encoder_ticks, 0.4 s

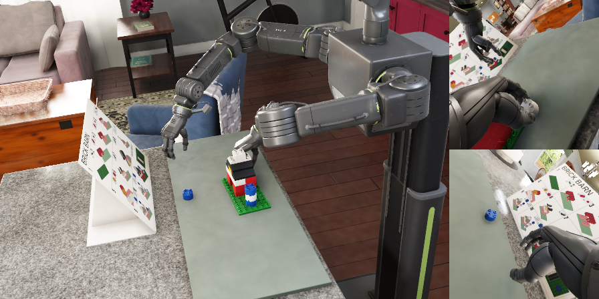R joints 99 45 -118 87 96 -32 3, 610 -195 91, 0 0 -100, 80 60 0, 45, tips 13 11 104, 20 68 105, 5 68 105, -8 34 56, -18 33 50. L joints 87 -1 -113 105 41 -73 102, 403 -136 35, 0 0 -100, -94 35 0, 24, tips 13 -22 104, 20 -58 105, 5 -59 104, -8 -34 53, -17 -33 48. Torso joints 810. Base. Camera 670 1156 853, -13 -86 -50, -97 21 -9
3170,2560,706,3033,3136,1687,2085,45,13,11,104,20,68,105,5,68,105,-8,34,56,-18,33,50,3033,2031,766,3245,2516,1219,3205,24,13,-22,104,20,-58,105,5,-59,104,-8,-34,53,-17,-33,48,810,0,0,2048

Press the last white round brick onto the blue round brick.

3170,2561,706,3033,3135,1687,2085,45,13,10,104,20,68,105,5,68,105,-8,34,55,-18,33,49,3156,2038,807,3296,2635,1216,3203,9,15,-42,98,18,-47,102,5,-50,102,-8,-33,50,-17,-33,45,810,0,0,2048
